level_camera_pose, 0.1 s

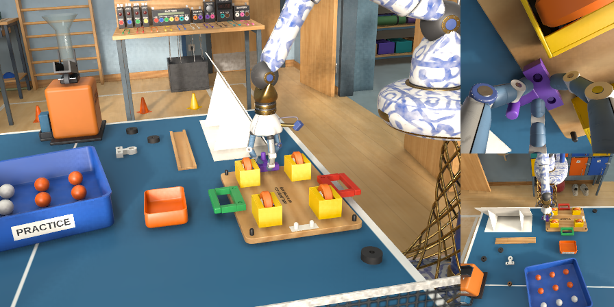R 80 532 1241, 1 100 -1, -73 0 -68, 21, tips 0 -13 145, 20 13 146, -15 9 145. Base. Camera 566, -2 37 93, 100 5 0
R520633560501600499427500432021t500500500i500500500m500500500 B500500500

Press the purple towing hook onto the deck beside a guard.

R520636560501600499427500432030t500532477i459474465m538478465
